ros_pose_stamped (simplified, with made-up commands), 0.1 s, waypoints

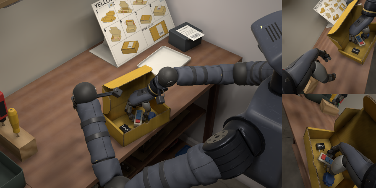R 563 1 34, -1 0 -100, 82 57 -1, 25, tips 15 26 124, 24 66 126, 6 66 125, -10 43 56, -22 42 51. L 603 208 156, 0 -1 -100, -79 62 0, 50, tips 15 -14 125, 23 -79 125, 6 -80 125, -10 -40 66, -21 -39 59. Base. Camera -269 970 1227, 49 -58 -64, -76 -65 1
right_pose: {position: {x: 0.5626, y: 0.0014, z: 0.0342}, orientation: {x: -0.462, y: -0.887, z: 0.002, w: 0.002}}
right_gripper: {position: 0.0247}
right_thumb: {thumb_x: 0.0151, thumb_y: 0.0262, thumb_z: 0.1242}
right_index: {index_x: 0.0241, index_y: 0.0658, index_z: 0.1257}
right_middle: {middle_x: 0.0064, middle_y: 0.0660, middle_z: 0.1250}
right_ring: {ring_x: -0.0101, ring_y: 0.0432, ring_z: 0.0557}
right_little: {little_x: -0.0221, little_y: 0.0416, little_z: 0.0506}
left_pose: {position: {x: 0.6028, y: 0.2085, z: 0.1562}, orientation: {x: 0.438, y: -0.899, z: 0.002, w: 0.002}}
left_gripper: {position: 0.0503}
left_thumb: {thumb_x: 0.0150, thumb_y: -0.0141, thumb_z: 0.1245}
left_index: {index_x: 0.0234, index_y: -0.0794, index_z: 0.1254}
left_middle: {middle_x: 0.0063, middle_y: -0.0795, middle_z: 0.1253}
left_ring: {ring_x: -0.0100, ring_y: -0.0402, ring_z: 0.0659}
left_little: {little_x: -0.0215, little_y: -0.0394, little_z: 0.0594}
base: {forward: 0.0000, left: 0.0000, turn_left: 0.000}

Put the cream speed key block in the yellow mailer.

right_pose: {position: {x: 0.5629, y: 0.0011, z: 0.0188}, orientation: {x: -0.463, y: -0.886, z: -0.001, w: -0.001}}
right_gripper: {position: 0.0102}
right_thumb: {thumb_x: 0.0172, thumb_y: 0.0469, thumb_z: 0.1183}
right_index: {index_x: 0.0224, index_y: 0.0542, index_z: 0.1225}
right_middle: {middle_x: 0.0056, middle_y: 0.0576, middle_z: 0.1213}
right_ring: {ring_x: -0.0102, ring_y: 0.0435, ring_z: 0.0556}
right_little: {little_x: -0.0218, little_y: 0.0416, little_z: 0.0505}
left_pose: {position: {x: 0.6020, y: 0.2083, z: 0.1564}, orientation: {x: 0.433, y: -0.901, z: 0.002, w: 0.001}}
left_gripper: {position: 0.0508}
left_thumb: {thumb_x: 0.0157, thumb_y: -0.0143, thumb_z: 0.1247}
left_index: {index_x: 0.0234, index_y: -0.0795, index_z: 0.1254}
left_middle: {middle_x: 0.0063, middle_y: -0.0786, middle_z: 0.1252}
left_ring: {ring_x: -0.0101, ring_y: -0.0403, ring_z: 0.0656}
left_little: {little_x: -0.0213, little_y: -0.0394, little_z: 0.0595}
base: {forward: 0.0000, left: 0.0000, turn_left: -0.001}
